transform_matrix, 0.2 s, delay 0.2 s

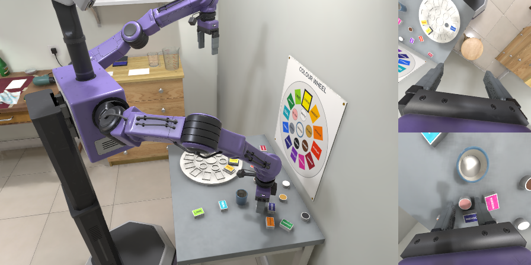R 456 -513 32, 0 0 -100, 74 67 0, 46. L 587 22 468, 0 0 -100, 0 100 0, 94. Base. Camera -88 -954 864, 43 69 -59, 84 -55 -3
right matrix: -0.674 0.739 -0.002 0.456 0.739 0.674 0.002 -0.513 0.002 0.000 -1.000 0.032; gripper: 0.046
left matrix: -1.000 0.000 0.001 0.587 0.000 1.000 0.000 0.022 -0.001 0.000 -1.000 0.468; gripper: 0.094
base: 0.000 0.000 0.000

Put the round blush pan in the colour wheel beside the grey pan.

right matrix: -0.674 0.739 0.000 0.455 0.739 0.674 0.002 -0.513 0.002 0.001 -1.000 0.021
left matrix: -1.000 0.000 0.000 0.587 0.000 1.000 0.000 0.022 0.000 0.000 -1.000 0.468
